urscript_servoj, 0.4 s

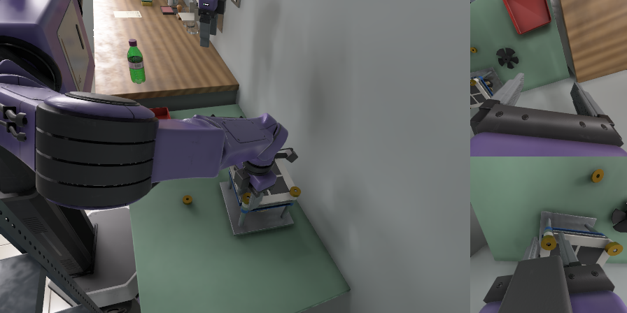R joints 125 53 34 105 -55 -71 -140, 489 -310 153, 0 0 -100, -30 95 0, 40. L joints 162 11 15 105 3 -72 14, 480 200 347, 0 0 -100, 42 91 0, 94. Torso joints 815. Base. Camera 288 -655 696, 27 64 -71, 96 -27 13
servoj([2.1849, 0.9260, 0.5997, 1.8322, -0.9684, -1.2432, -2.4418]) # right
rq_move(147) # right
servoj([2.8205, 0.1925, 0.2608, 1.8240, 0.0477, -1.2500, 0.2501]) # left
rq_move(0) # left
set_torso([0.815])
set_base([0.000, 0.000, 0.0000])

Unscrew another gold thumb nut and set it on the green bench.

servoj([2.2866, 0.8087, 0.4367, 1.8301, -0.8772, -1.1129, -1.5845]) # right
servoj([2.8213, 0.1924, 0.2611, 1.8222, 0.0494, -1.2532, 0.2508]) # left
set_torso([0.814])
set_base([0.000, 0.000, 0.0001])
